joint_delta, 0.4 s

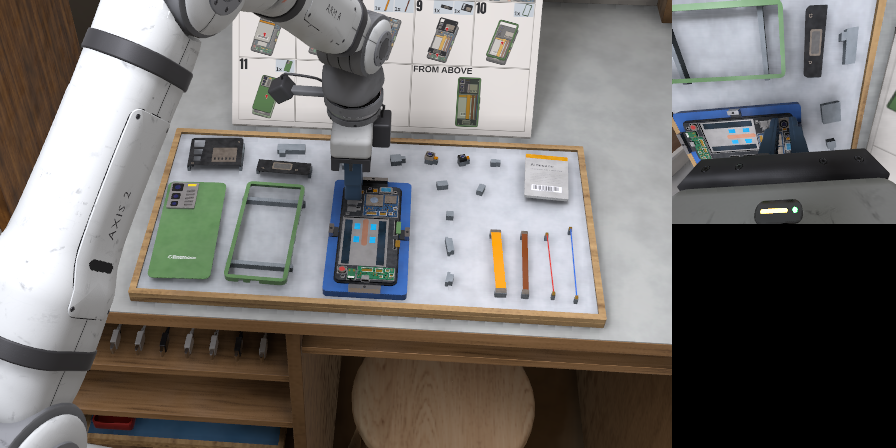R joints 18 43 94 0 43 65, 610 -182 42, 0 0 -100, 99 12 0, 14. Torso joints 535. Base. Camera -281 -346 912, 68 14 -72, 19 -98 -1

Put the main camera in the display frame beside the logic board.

R500500501500498500515 B500500500
